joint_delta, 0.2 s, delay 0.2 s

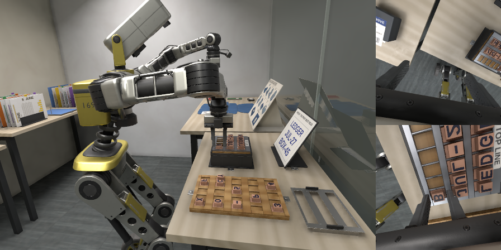R joints 98 24 -107 102 -85 75 0, 413 -57 852, 0 0 -100, 97 -23 0, 33. L joints 127 51 -108 91 113 -101 39, 447 276 1067, 0 0 -100, 0 -100 0, 110. Torso joints 344. Base. Camera 274 -892 1183, 2 96 -28, 100 -3 -5

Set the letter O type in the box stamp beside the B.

R528609495577502514466500 L500500500501500501500500 B500500500
